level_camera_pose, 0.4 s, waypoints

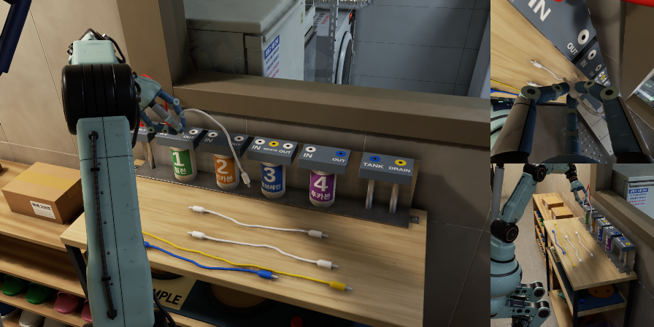R -189 509 902, 63 77 -1, 77 -63 -2, 10, tips 0 -13 144, 12 6 145, -11 5 146. Base. Camera 718, -3 57 82, 100 5 0
R453627476563577499577437498010t500500500i500500500m500500500 B500500500

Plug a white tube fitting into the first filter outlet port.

R457628488562576517574436520012t500505498i472492481m529493480
